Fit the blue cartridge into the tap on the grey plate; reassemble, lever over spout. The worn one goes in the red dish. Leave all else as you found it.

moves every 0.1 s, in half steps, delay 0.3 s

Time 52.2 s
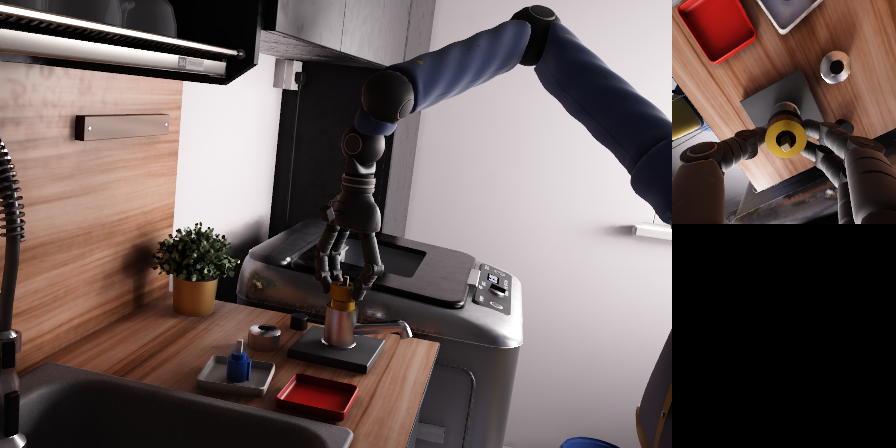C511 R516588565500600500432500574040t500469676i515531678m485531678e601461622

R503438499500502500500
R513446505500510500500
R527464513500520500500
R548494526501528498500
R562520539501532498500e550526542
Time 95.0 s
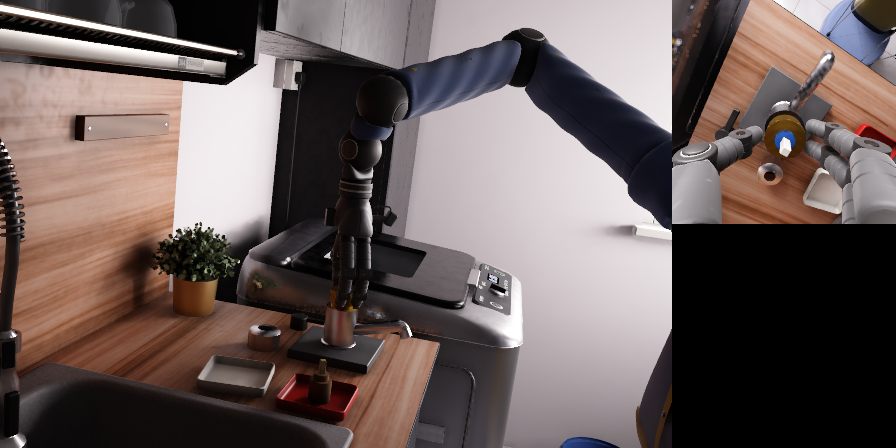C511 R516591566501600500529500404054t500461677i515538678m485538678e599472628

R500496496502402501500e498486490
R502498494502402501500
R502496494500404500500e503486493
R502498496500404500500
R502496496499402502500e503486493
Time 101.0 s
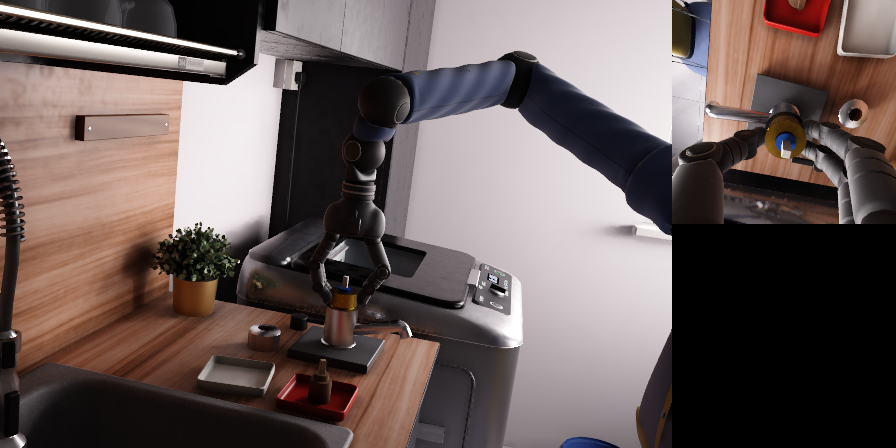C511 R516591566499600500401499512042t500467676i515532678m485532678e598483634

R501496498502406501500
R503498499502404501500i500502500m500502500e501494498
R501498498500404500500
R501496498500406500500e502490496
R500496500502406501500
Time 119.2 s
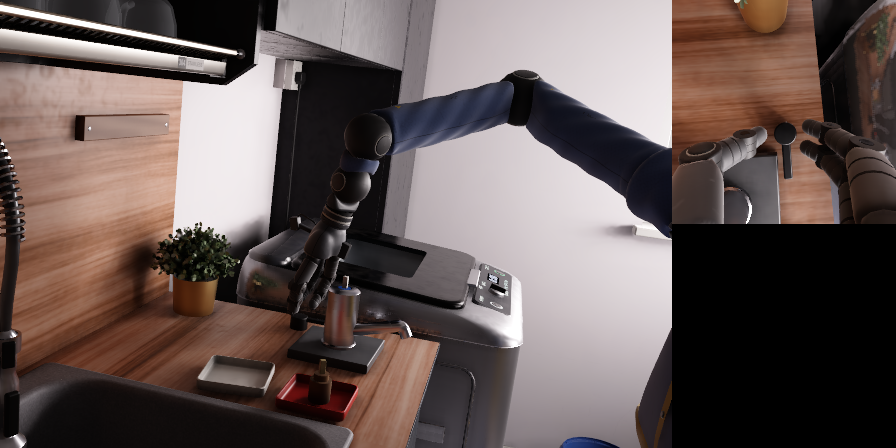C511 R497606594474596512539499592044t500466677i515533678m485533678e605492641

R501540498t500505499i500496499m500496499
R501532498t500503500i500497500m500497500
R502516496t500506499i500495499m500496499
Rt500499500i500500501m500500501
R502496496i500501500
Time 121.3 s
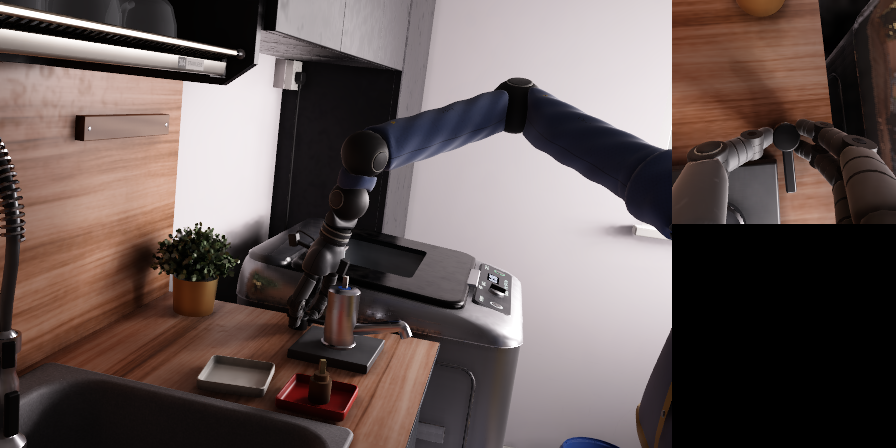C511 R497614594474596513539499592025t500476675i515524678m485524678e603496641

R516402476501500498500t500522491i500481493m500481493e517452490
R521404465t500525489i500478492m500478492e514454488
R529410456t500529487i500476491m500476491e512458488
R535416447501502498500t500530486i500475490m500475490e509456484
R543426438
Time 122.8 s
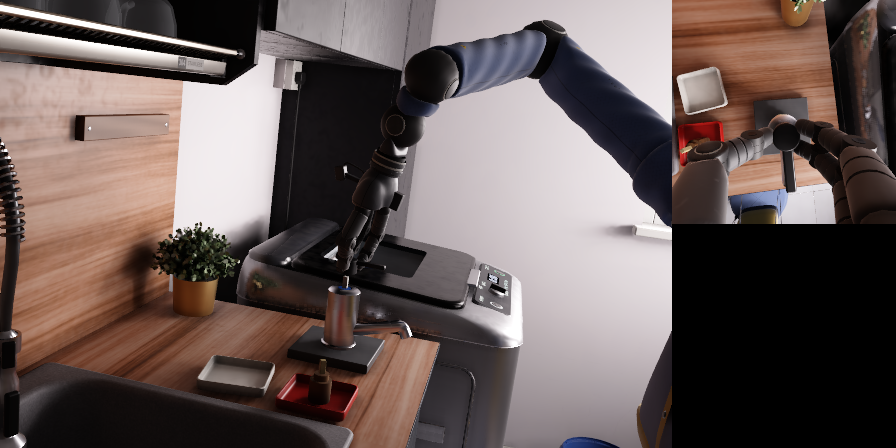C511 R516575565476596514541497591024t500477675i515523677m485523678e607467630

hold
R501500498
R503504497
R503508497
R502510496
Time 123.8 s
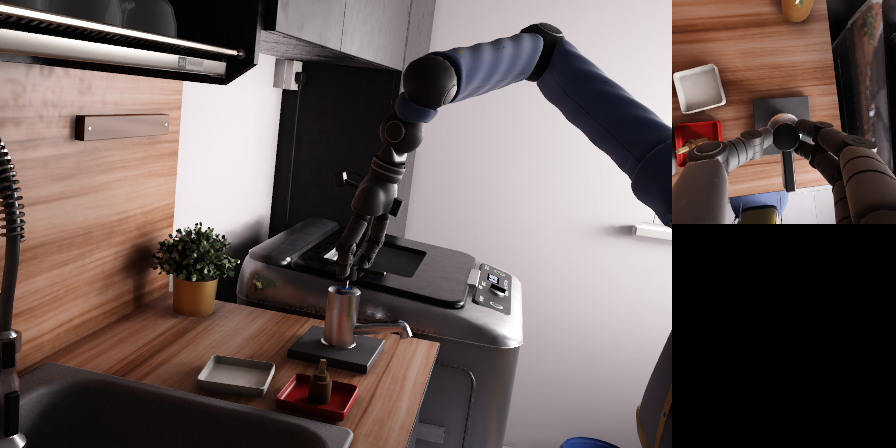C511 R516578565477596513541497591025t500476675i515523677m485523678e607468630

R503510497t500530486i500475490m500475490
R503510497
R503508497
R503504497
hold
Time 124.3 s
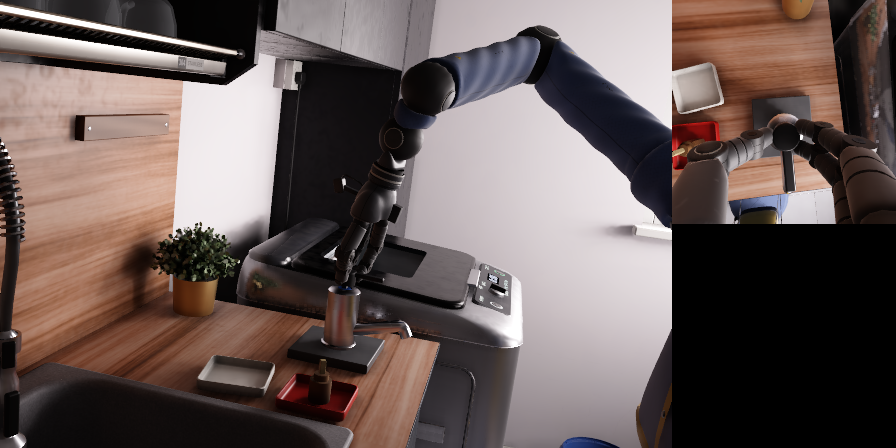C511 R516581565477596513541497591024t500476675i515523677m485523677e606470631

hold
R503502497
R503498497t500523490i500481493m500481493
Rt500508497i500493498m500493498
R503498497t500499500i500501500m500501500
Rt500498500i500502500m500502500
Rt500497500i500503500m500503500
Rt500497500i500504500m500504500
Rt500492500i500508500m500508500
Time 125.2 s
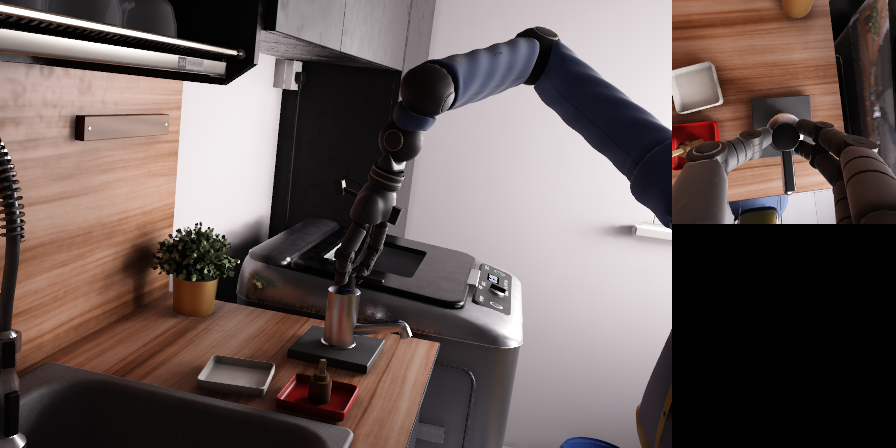C511 R516581565477596513541497591028t500474675i515525678m485525678e605470631

Rt500493501
hold
Ri500501500
R501492498t500497500i500502500m500503500
R501472498
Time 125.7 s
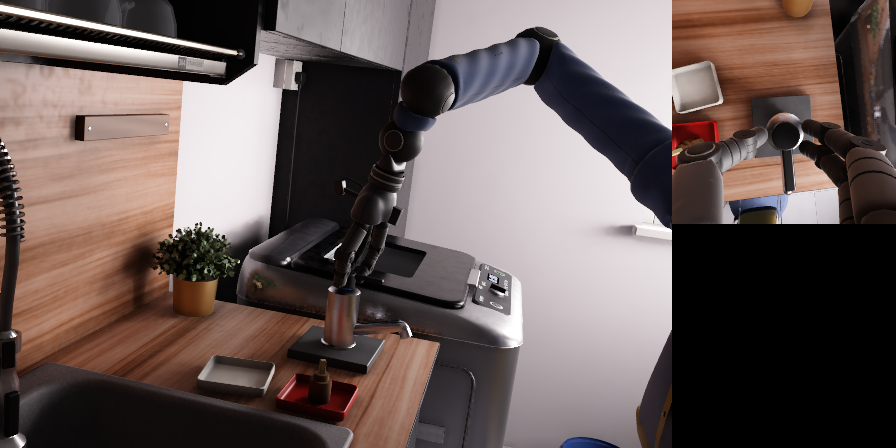C511 R517582565477596513541497591044t500466676i515533678m485532678e605470631

R504446495t500495500i500504500m500504500e521478496
R517420490501500503500t500489500i500511500m500511500e535464493
R536404482503500503500e547460496
R554404475504500506500e555460499
R565420469504500506500e556462500
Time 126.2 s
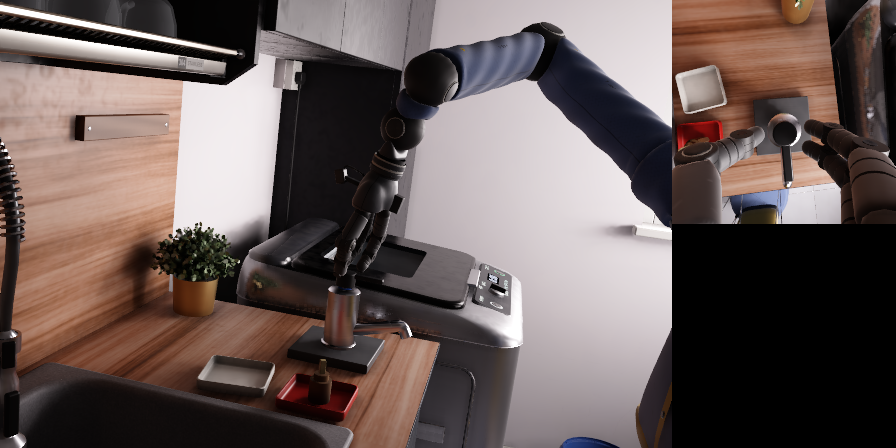C511 R517574565476596513541498591052t500462676i515536678m485536678e607468630

R562446472504500506500e553460492
R547472476502500505500e547460487
R525488487e528476490
hold
hold
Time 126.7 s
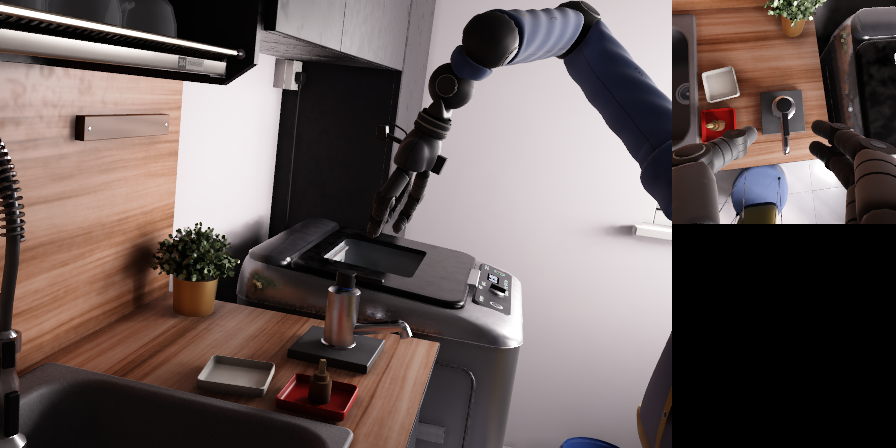C511 R531555559470594516541498591070t500453676i515545678m485545678e621455628

hold
R503498497
hold
hold
hold
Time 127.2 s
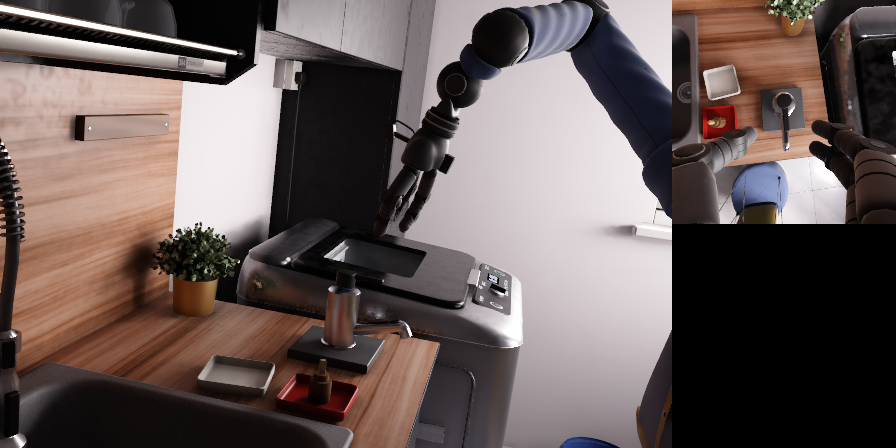C511 R532554558470594516541498591070t500453676i515545678m485545678e625452626

hold
hold
hold
hold
hold
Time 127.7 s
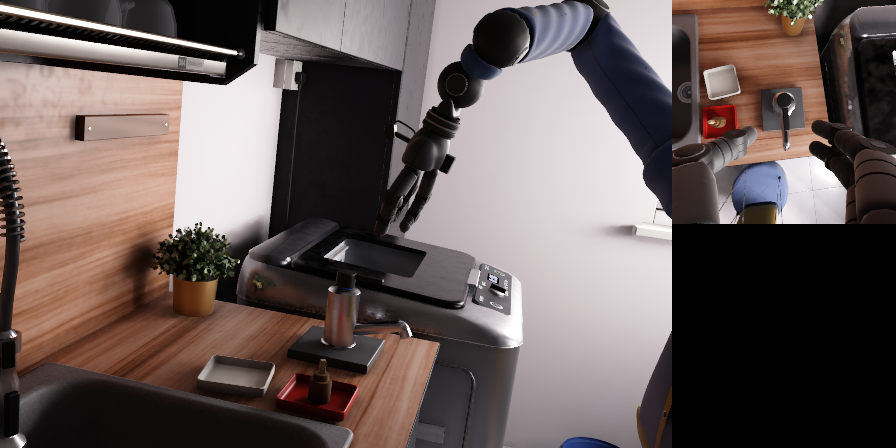C511 R533554558470594516541498591070t500453676i515545678m485545678e625452626

hold
hold
hold
hold
hold
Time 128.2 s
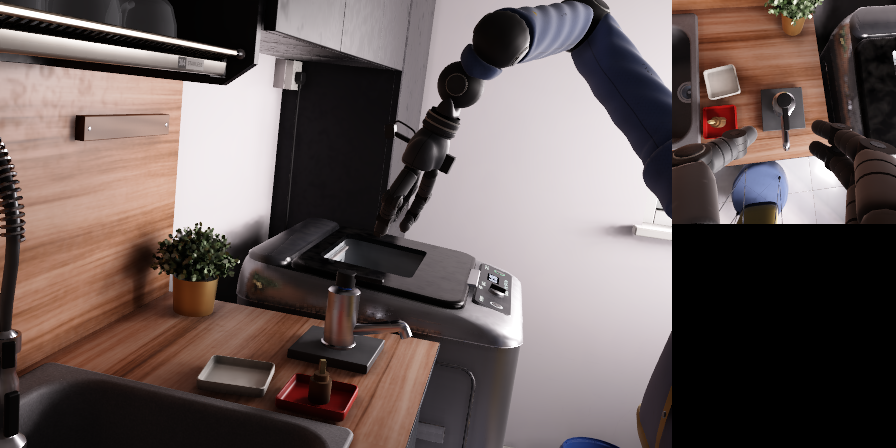C511 R533554558470594516541498591070t500453676i515545678m485545678e625452626

done
